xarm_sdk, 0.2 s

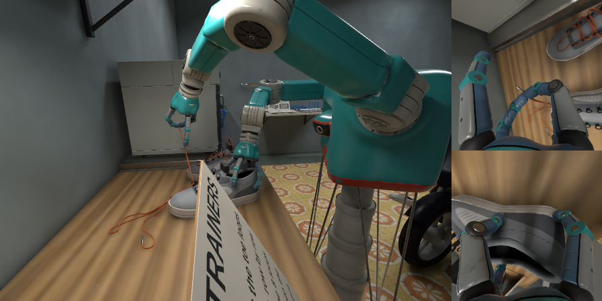R 370 195 55, 8 39 -92, -99 15 -3, 86, tips 0 -54 123, 60 0 123, 0 46 123, -57 0 124. L 583 189 224, 50 -23 -84, -61 -78 -15, 0, tips 0 6 111, 76 0 121, 0 -7 111, -76 0 121. Base. Camera 207 803 364, 31 -90 -30, -95 -32 -3
right.set_servo_cartesian([370.1, 194.7, 55.1, -178.3, 23.5, -97.7])
right.set_gripper_position(579)
right.move_thumb(0.0, -53.7, 123.4)
right.move_index(59.9, 0.0, 123.3)
right.move_middle(0.0, 45.6, 123.1)
right.move_ring(-57.4, 0.0, 123.7)
left.set_servo_cartesian([583.3, 188.6, 224.4, -169.8, -31.6, -43.3])
left.set_gripper_position(0)
left.move_thumb(0.0, 6.0, 110.7)
left.move_index(76.0, 0.0, 121.3)
left.move_middle(0.0, -6.6, 111.2)
left.move_ring(-76.0, 0.0, 121.2)
base.move(0.0, 0.0, 0.0)

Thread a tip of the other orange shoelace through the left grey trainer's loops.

right.set_servo_cartesian([369.8, 194.9, 54.8, -178.6, 23.7, -97.7])
right.set_gripper_position(479)
right.move_thumb(1.0, -21.9, 118.3)
right.move_index(8.0, 2.0, 112.3)
right.move_middle(10.0, 1.6, 106.1)
right.move_ring(-21.4, 2.0, 119.7)
left.set_servo_cartesian([592.2, 182.1, 265.0, -164.1, -40.9, -43.2])
left.move_thumb(0.0, -1.6, 104.9)
left.move_index(75.7, 0.0, 121.5)
left.move_middle(0.0, 6.3, 101.2)
left.move_ring(-75.7, 0.0, 121.4)
base.move(0.2, 0.0, 0.0)
